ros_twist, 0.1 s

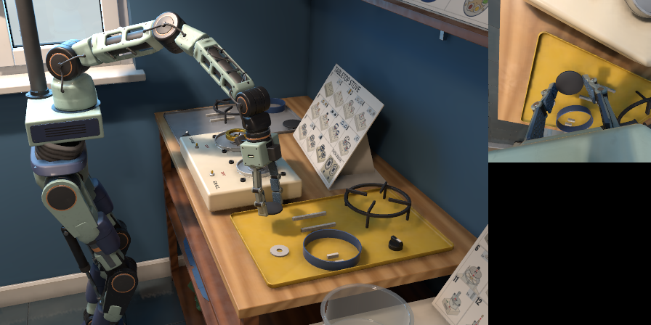R 490 -535 902, 12 -14 -98, 77 63 0, 62. Base. Camera 49 -1770 1667, 26 86 -44, 96 -29 -1

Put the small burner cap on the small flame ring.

twist: {linear: {x: 0.027, y: 0.201, z: 0.136}, angular: {x: -0.01, y: 0.02, z: 0.23}}
gripper: {position: 0.053}
cmd_vel: {linear: {x: 0.000, y: 0.000}, angular: {z: 0.00}}
